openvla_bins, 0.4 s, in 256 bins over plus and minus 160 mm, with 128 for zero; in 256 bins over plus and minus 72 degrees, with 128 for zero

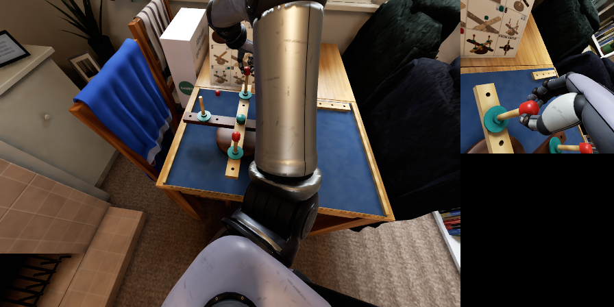R 61 -298 593, 0 51 86, 93 -31 19, 18, tips 13 23 105, 20 54 105, 5 53 105, -8 36 47. Base. Head -52 59. Camera 594, 0 -51 -86

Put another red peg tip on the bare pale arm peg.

129 129 130 128 128 128 10 128 128 128 128 128 128 128 128 128 128 128 128 128 128 128 128 128
